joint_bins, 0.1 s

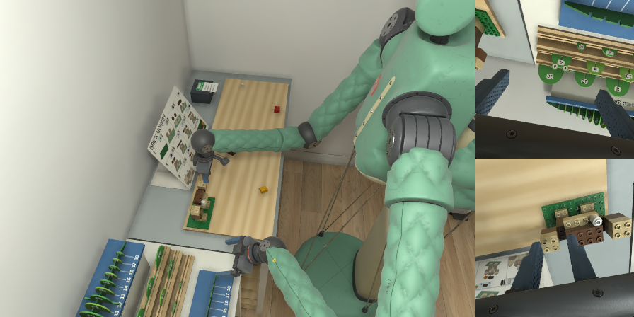R joints 23 -1 -35 96 13 -114 34, 687 85 975, 0 0 -100, -9 100 0, 32. L joints -3 71 -45 128 -13 -50 85, 533 393 951, 77 0 -64, 0 100 0, 110. Torso joints 945. Base. Camera 358 891 2112, 16 -62 -77, -97 -23 -1

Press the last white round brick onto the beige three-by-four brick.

126 134 131 132 131 128 125 73 128 128 128 128 128 128 128 255 128 128 128 128
